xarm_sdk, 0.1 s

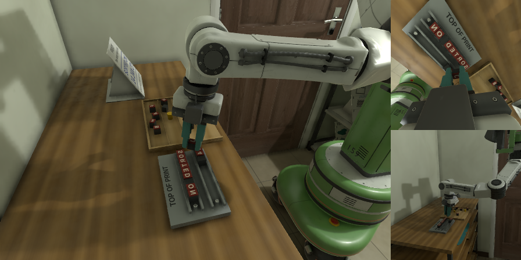R 795 234 83, 12 0 -99, 91 -39 11, 19. Base. Camera 863 634 412, -15 -79 -59, -98 18 0
arm.set_servo_cartesian([795.5, 234.1, 82.6, 173.7, -2.8, 67.3])
arm.set_gripper_position(170)
base.move(0.0, 0.0, 0.0)

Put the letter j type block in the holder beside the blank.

arm.set_servo_cartesian([777.6, 258.1, 76.2, 171.9, -0.8, 86.4])
arm.set_gripper_position(0)
